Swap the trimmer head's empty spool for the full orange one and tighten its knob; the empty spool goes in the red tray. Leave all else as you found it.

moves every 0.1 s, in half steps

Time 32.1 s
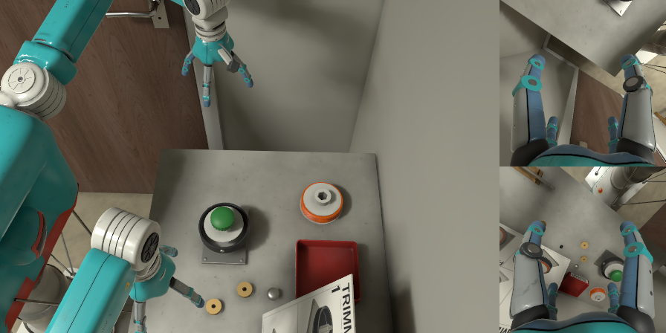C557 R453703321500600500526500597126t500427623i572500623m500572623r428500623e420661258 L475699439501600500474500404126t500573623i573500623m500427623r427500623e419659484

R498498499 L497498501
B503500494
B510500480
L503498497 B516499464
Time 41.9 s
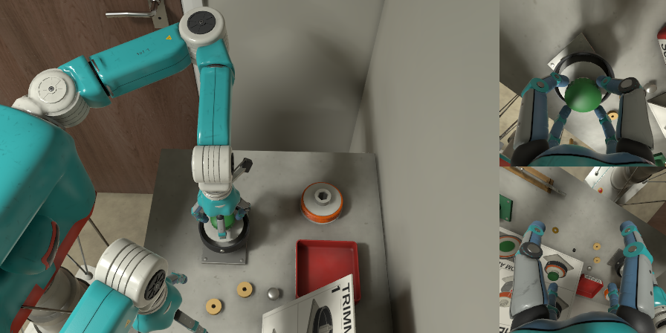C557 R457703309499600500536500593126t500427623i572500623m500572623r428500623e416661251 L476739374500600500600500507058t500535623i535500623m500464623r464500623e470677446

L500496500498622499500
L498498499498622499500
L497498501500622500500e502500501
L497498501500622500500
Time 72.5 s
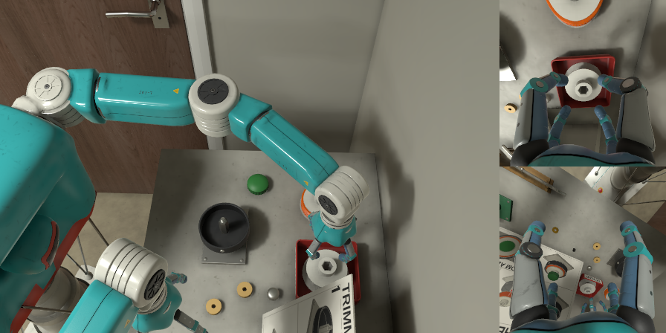C557 R456703309500600500536500593126t500427623i572500623m500572623r428500623e416660251 L532734358501600500578500562062t500538623i537500623m500463623r463500623e477681407

L497486611
L499496614
L499502612
L498510601
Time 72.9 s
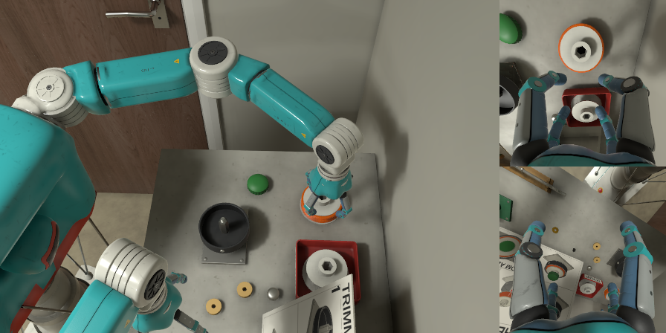C557 R457703309500600500536500593126t500427623i572500623m500572623r428500623e416660251 L532733382501600500578500562064t500538623i539500623m500462623r462500623e476679429

L497524570
L498532536
L500524511
hold
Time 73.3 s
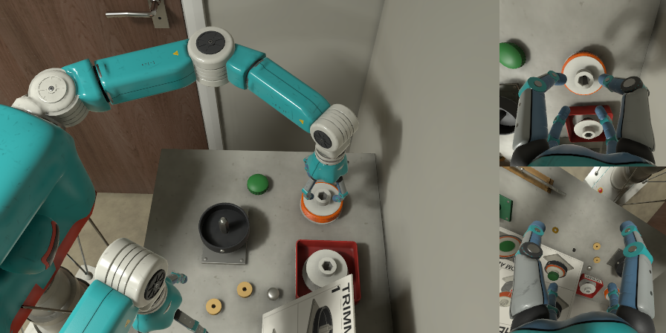C557 R457703309500600500536500593126t500427623i572500623m500572623r428500623e416660251 L532739392500600500578500562064t500538623i539500623m500462623r462500623e474682436

hold
hold
hold
L499514502
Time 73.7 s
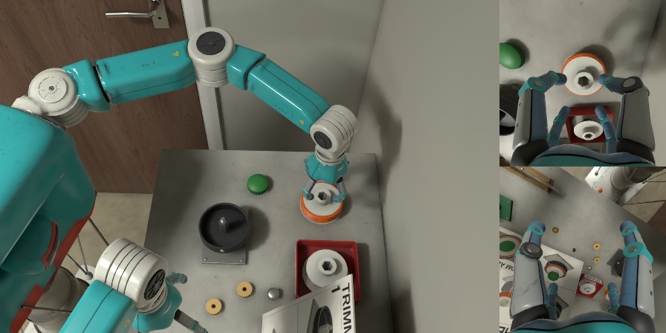C557 R457703309500600500536500593126t500427623i572500623m500572623r428500623e416660251 L532739392500600500578500562064t500538623i539500623m500462623r462500623e474682436

L500534504t500496500i496500500m500504500r504500500
L500546504t500489500i488500500m500512500r512500500
L500546504t500489500r512500500
L499538502t500489500i489500500m500512500r512500500
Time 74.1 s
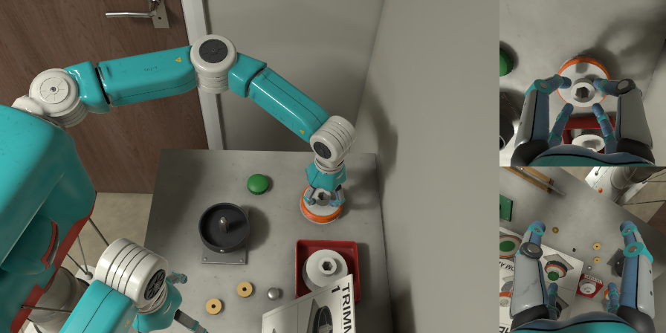C557 R457703309500600500536500593126t500427623i572500623m500572623r428500623e416660251 L533749393500600500578500562044t500529623i529500623m500471623r471500623e474686436

L497526501t500490500i489500500m500511500r511500500
L498512499t500494498i490500497m500511497r511500496
Lt500485493i477500489m500523488r524500488
Lt500476486i466500478m500534477r535500476
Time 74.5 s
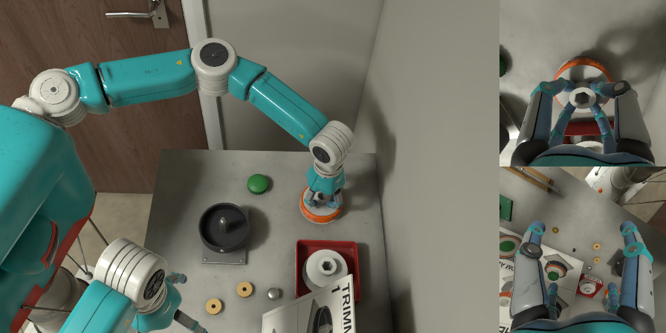C557 R456703309500600500536500593126t500427623i572500623m500572623r428500623e416660251 L533752393500600500578500562033t500524622i524500622m500477622r477500623e474688435

Lt500473483i463500473m500537472r538500472
Li464500475m500537474
Lm500536474
hold
L499496502r536500474
L499492502
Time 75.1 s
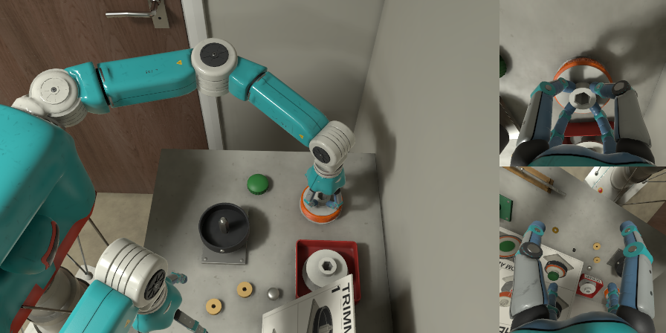C557 R457703309500600500536500593126t500427623i572500623m500572623r428500623e416660251 L533752393500600500578500562032t500523621i523500621m500478622r478500622e474688435

L499476502
L498450499
L494416498500506500500
L485390494500510500500
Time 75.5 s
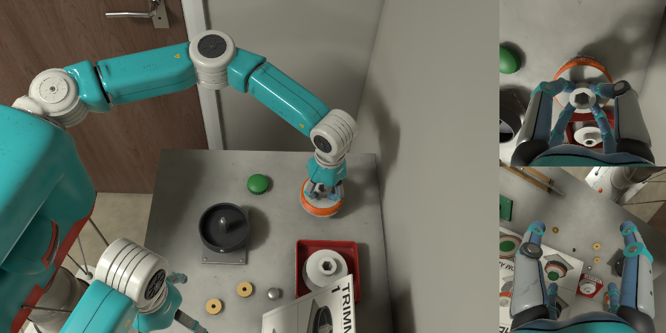C557 R457703309499600500536500593126t500427623i572500623m500572623r428500623e416660251 L532743393500600500579500561032t500523621i523500621m500478622r478500622e474684436

L462388487500512500500
L436404478499512502500e483446532
L407444468499514502500
L389476461500514500500
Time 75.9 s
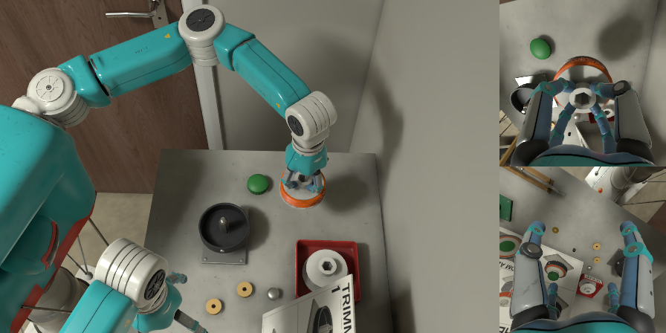C557 R457703309499600500536500593126t500427623i572500623m500572623r428500623e416660251 L517724388500600500585500552032t500523621i523500621m500478622r478500622e471673443

L381494458500514500500
L379496459499512502500
L380496459499512502500
L382498460497514501500
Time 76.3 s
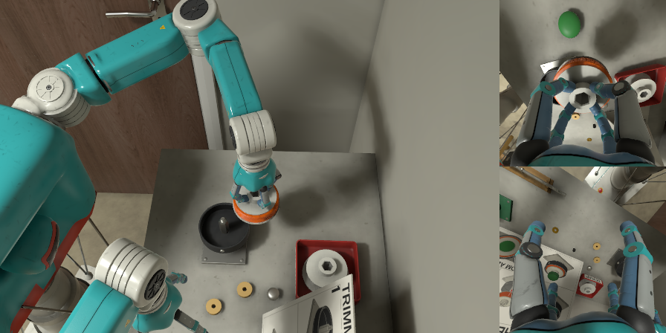C557 R457703309499600500536500593126t500427623i572500623m500572623r428500623e416660251 L491724379500600500590499543032t500523621i523500621m500478622r478500622e468671448

L396502464497512501500
L416506472499510502500
L449512481
L473518491500504500500
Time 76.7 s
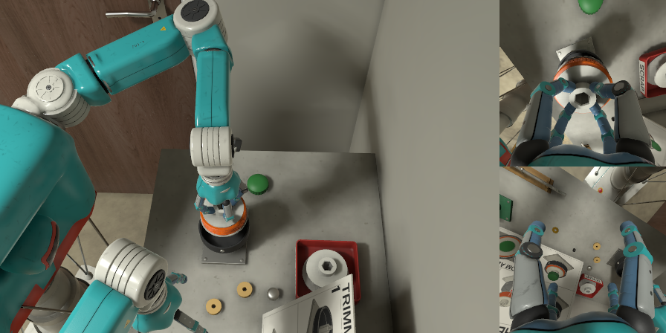C557 R457703309500600500536500593126t500427623i572500623m500572623r428500623e416660251 L477726375500600500592500538032t500523621i523500621m500478622r478500622e469671447

L488524497
L496522500
L500512500
L500502500
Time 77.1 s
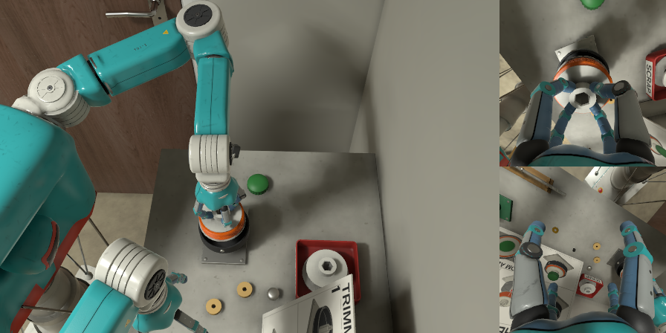C557 R457703309500600500536500593126t500427623i572500623m500572623r428500623e416661251 L476731374500600500593500537032t500523621i523500621m500478622r478500622e469674446

hold
hold
hold
L497498501500504500500
L497502501500506500500
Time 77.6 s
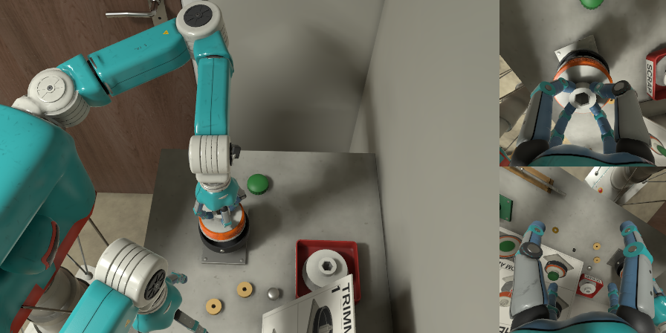C557 R457703309500600500536500593126t500427623i572500623m500572623r428500623e416660251 L476732374500600500593500536032t500523621i523500621m500478622r478500622e469674446

L499506502500506500500
L500506500
L498506499
L497508501
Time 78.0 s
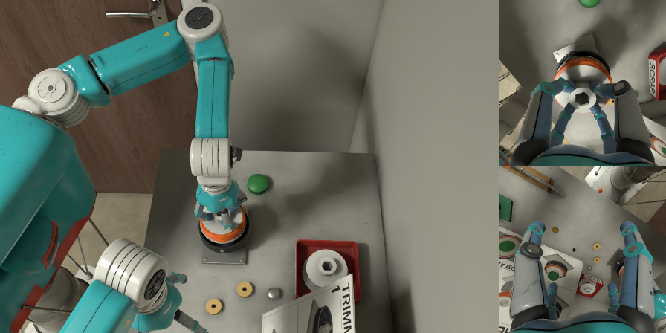C557 R457703309500600500536500593126t500427623i572500623m500572623r428500623e416660251 L476734374500600500594500534032t500523621i523500621m500478622r478500622e470675446

L497508501
L497508501
L498508499
L497508501
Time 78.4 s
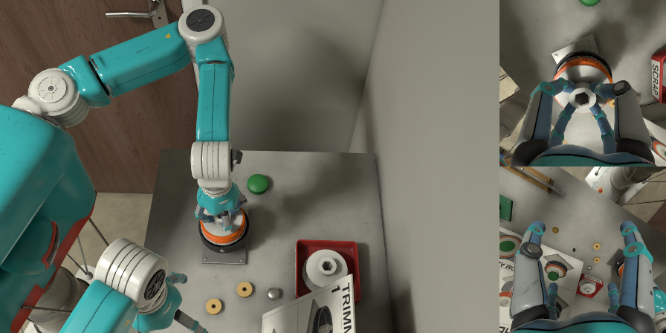C557 R457703309500600500536500593126t500427623i572500623m500572623r428500623e416660251 L476737374500600500594500534032t500523621i523500621m500478622r478500622e470676446

L497508501e500498500
L497508501
L498506499
L497508501
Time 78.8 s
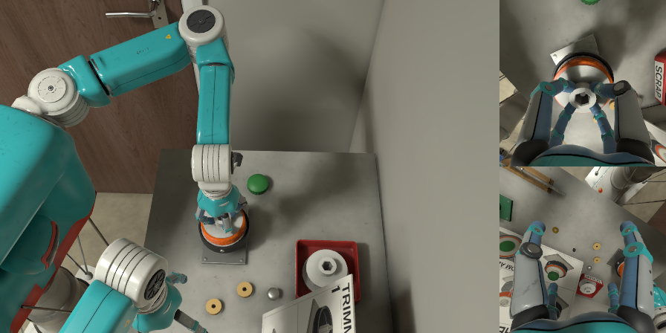C557 R457703309500600500536500593126t500427623i572500623m500572623r428500623e416660251 L476739374500600500594500534032t500523621i523500621m500478622r478500622e470677446

L497508501
L497508501
L497508501
L497508501
